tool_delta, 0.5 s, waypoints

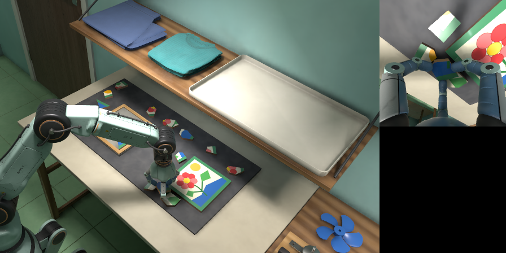R -18 1144 866, -1 100 0, 91 1 -41, 40, tips 0 -29 133, 23 13 132, -23 14 133. Base. Camera 1178, 5 69 72, 100 -7 0

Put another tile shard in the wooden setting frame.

R577318492500499562486t500508495i490493494m511491494 B500500500
